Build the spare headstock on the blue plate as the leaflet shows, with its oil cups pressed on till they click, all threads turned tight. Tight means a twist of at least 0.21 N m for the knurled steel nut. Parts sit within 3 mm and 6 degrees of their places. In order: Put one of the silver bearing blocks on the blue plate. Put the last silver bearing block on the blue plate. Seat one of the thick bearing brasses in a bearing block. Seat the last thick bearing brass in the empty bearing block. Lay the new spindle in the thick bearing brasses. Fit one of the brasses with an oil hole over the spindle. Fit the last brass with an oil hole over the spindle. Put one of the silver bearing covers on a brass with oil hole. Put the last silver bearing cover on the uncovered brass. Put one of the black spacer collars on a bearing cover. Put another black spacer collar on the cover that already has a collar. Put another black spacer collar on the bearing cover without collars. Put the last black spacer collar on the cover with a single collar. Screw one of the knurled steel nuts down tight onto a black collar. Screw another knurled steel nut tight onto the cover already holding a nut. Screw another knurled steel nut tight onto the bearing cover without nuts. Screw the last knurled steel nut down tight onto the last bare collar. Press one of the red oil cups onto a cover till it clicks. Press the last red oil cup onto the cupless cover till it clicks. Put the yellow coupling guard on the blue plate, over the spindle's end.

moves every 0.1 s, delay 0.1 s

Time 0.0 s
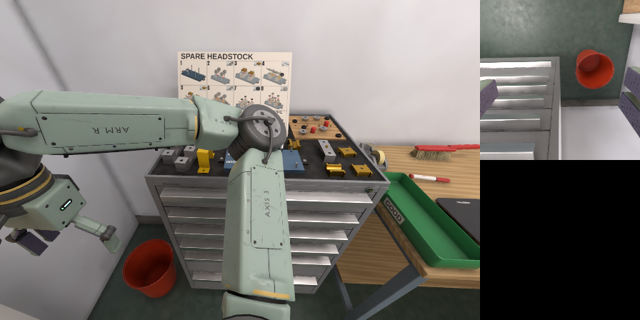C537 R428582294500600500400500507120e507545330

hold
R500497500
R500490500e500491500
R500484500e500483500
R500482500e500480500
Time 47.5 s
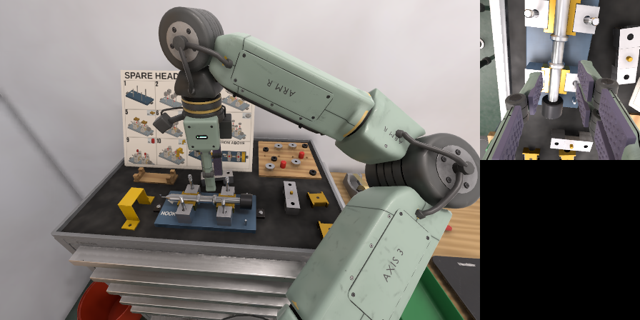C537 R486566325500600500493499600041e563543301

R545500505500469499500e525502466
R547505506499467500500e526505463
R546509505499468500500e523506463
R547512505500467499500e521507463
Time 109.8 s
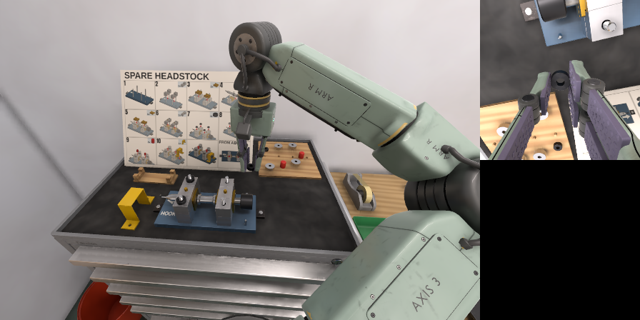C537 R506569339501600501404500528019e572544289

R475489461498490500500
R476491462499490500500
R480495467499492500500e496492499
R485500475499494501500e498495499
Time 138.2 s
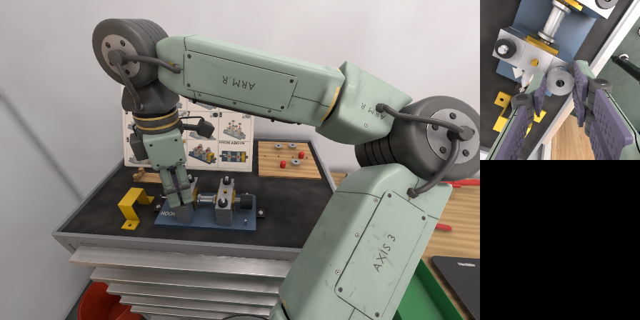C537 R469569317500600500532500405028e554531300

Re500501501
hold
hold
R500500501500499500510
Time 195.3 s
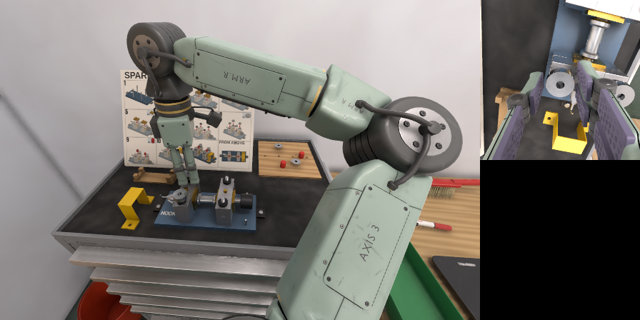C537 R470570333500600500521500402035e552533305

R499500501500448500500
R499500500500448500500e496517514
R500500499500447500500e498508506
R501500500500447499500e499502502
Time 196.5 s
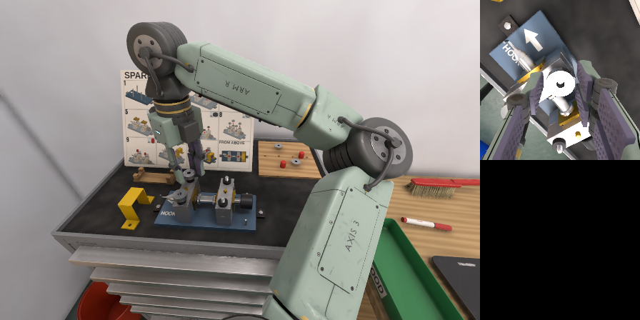C537 R470570333500600500557500582035e551544313

R500500500500447500500e499501501
R500500500500447500500e499503502
R500500500500447500500e500502501
R500500500500458500500
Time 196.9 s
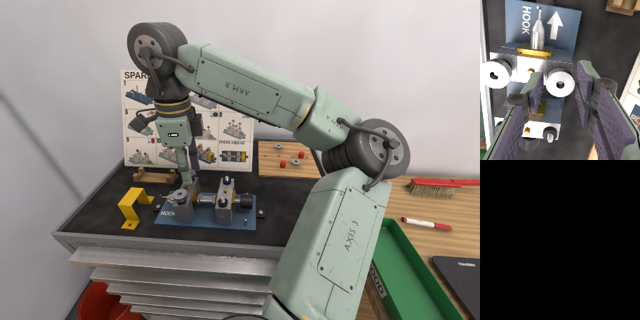C537 R470570333500600500482500598035e551545313

R500500500500480500500e499502502
R500501500500495500500
R501500500
R500500500500500500483
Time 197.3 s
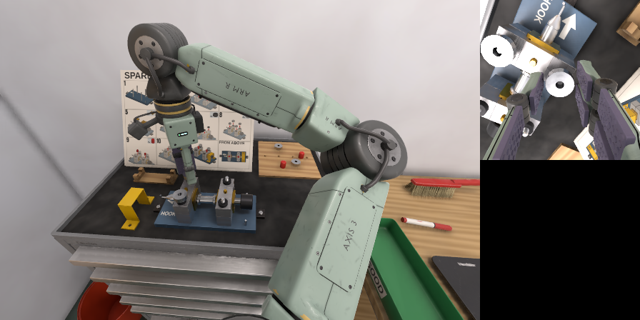C537 R470571333500600500455500590035e550546314

R500500500
hold
hold
hold
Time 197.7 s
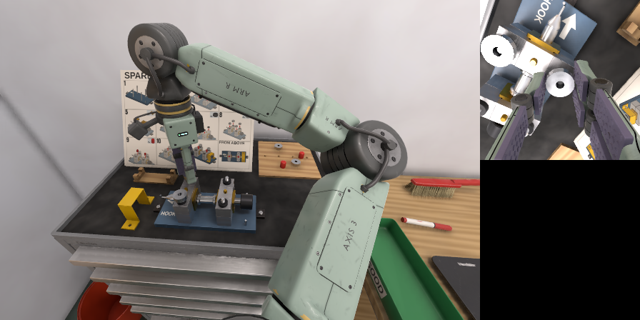C537 R470571333500600500455500590028e551546314

hold
R500500500500512500500
R500500500500532500500
R500500500500546500500
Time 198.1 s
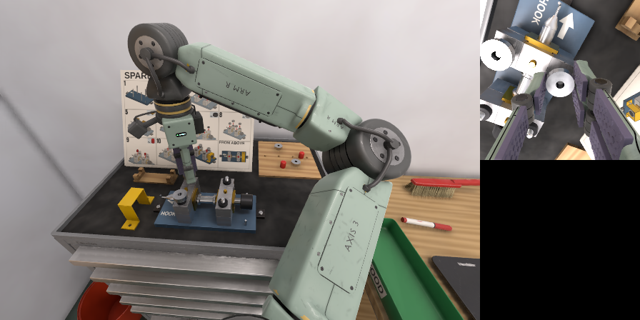C537 R470571333500600500467500595028e551545313

R500500500500552500500
R500500500500552500500e501485488
R500500500500553500500e499497498
R500500500500552500500e499500501
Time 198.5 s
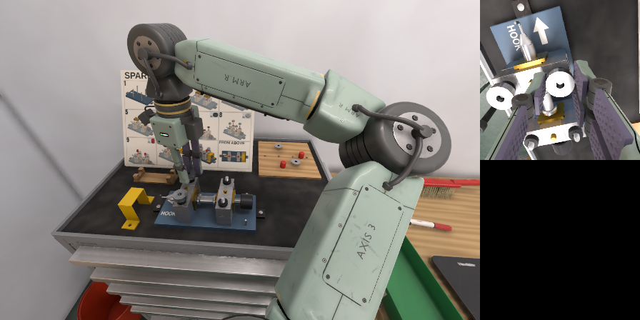C537 R470571333500600500541500591028e552536306

R500500500500553500500e499498499
R500500500500552500500e499500500
R500500500500551500500e499502502
R500500500500552500500e500501502
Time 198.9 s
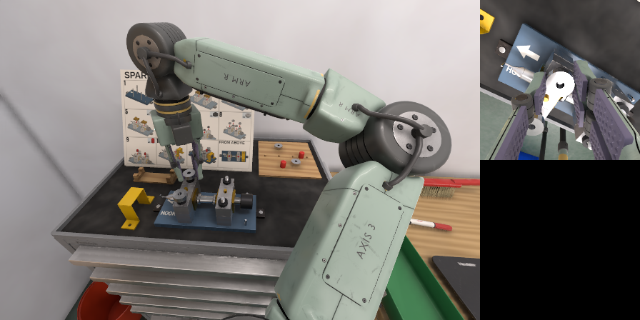C537 R470570333500600500593500537028e552535306

R500500500500553500500e500499500
R500500500500552500500e500499499
R500500500500552500500e500502501
R500500500500553500500e500501501
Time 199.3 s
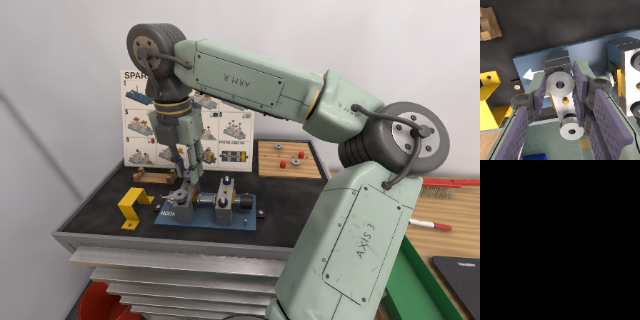C537 R470571333500600500593500462028e552536306

R500500500500554500500e500497497
R500500500500548500500e500494495
R500500500500537500500e501499499
R500500501500525500500
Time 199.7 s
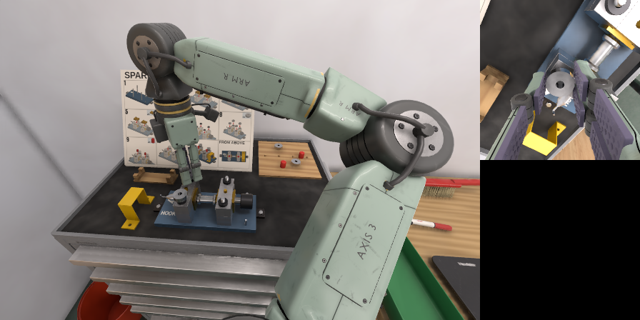C537 R470571333500600500545500411028e552535306

R500500500500517500500
R500500500500510500500
R500500500500505500500
hold
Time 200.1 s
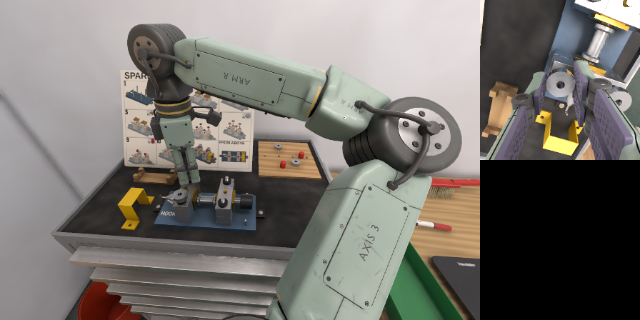C537 R470571333500600500525500403028e552533305

hold
R500500500500504500500e500501500
R500500500500506500500
hold
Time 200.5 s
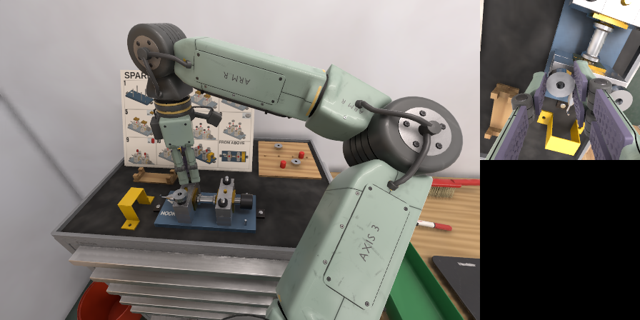C537 R470571333500600500522500403028e552533304

hold
R500500500500501500510
R500500500500501500507
hold
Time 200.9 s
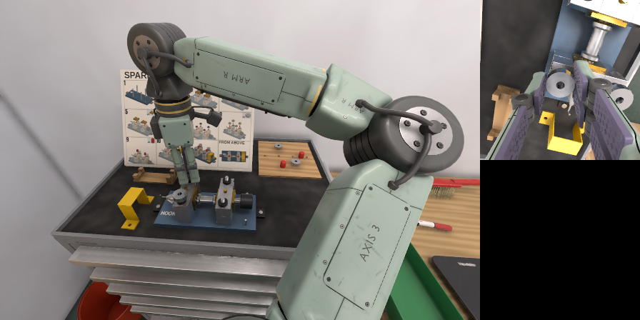C537 R470570333500600500520500402030e552533304

hold
R500499500
R500493500
R502487501500499500500
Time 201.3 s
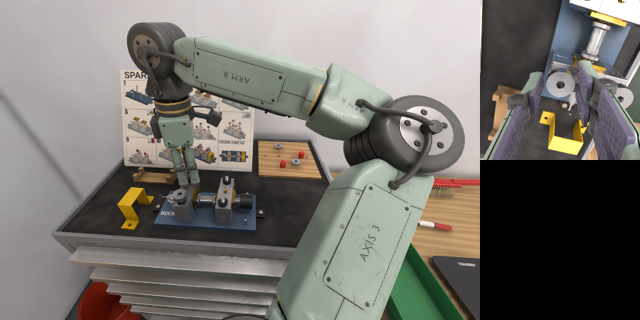C537 R470570333500600500520500402035e552533304

R508483505500494500500
R515483510500488500507
R524490516500480500500
R532498522500473500500
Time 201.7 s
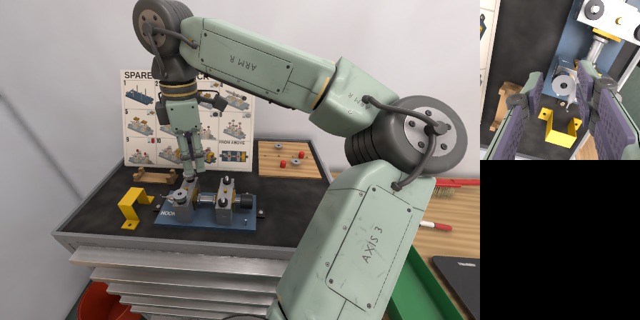C537 R474563336500600500532500405038e552533304

R537504525500469500500
R538506525500468500500e517520498
R538507525500468499500e516508490
R539506525501468499500e514503488
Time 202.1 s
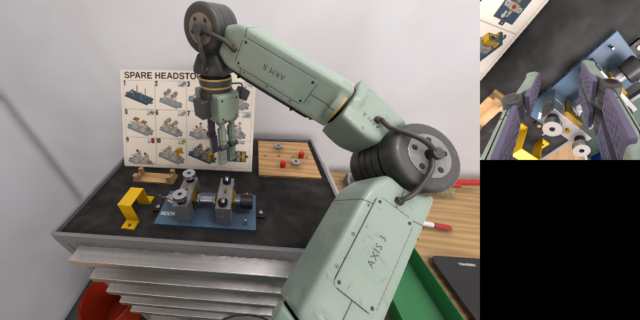C537 R490565347499600499570500429042e559543305

R539506526501468499500e512501487
R539507526500468500500e510499487
R538506525500468500500e508501491
R537505525501468500500e507501493
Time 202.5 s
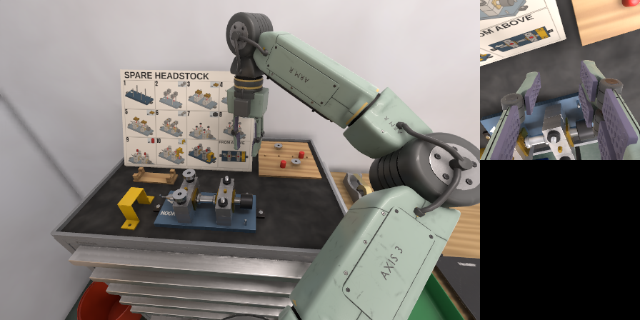C537 R506567357499600499595500469042e564543300

R534506523501471499500e505500494
R531506521501474499500e503504499
R524506519501478500500e501505502
R520509521501479500500e498499502
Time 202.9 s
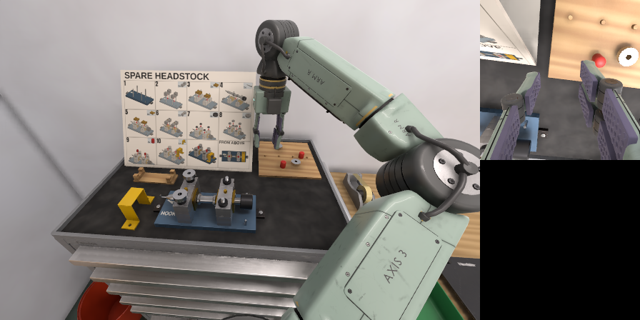C537 R521570367500600499599500510042e566545298

R520511528501476499500e494501508
R522512535500472499500
R521514541500470500500
R518514540501472500500
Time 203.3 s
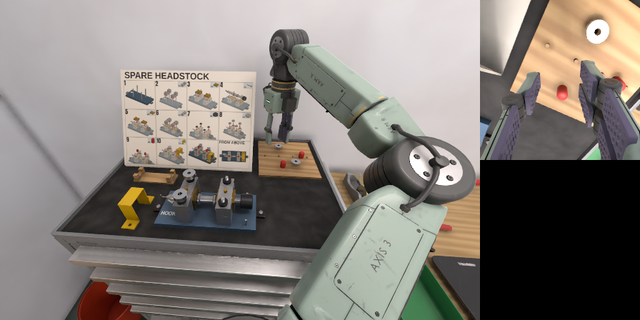C537 R530575380500600499589501546042e564547302

R513514531501478499500
R508514521501485499500
R503511512
R500508505501498500500
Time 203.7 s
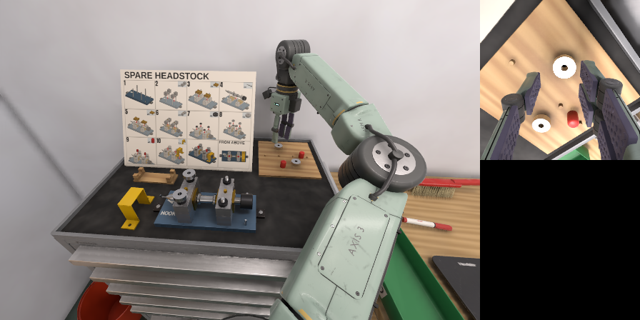C537 R535580392500600499572501569042e558551311

R499504501501499500500
R500502500
hold
hold
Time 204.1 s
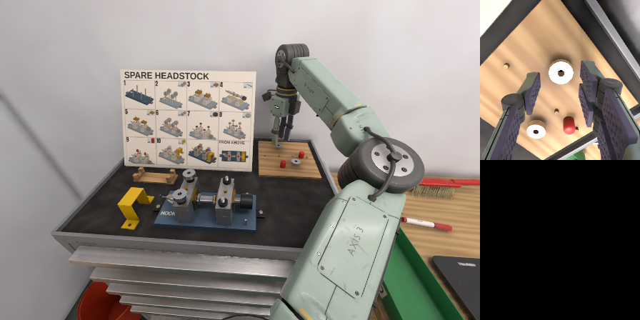C537 R535582392500600500571500570042e558552311

R500504500
R500509500
R500513500
R500514501e504502497
R500511501e503497496
